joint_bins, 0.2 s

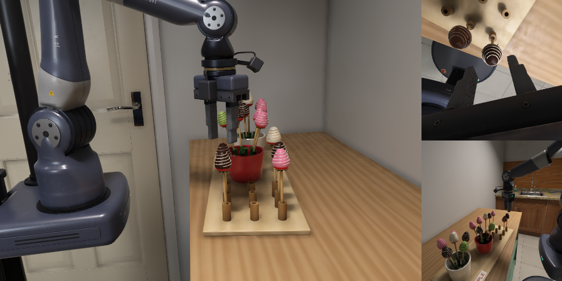R joints 19 14 98 0 68 -54, 400 -119 203, 0 0 -100, 56 -83 0, 44. Torso joints 526. Base. Camera 283 -774 371, 13 96 -26, 99 -15 -5

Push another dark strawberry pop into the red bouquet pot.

129 130 133 129 120 129 95 128 128 128 128
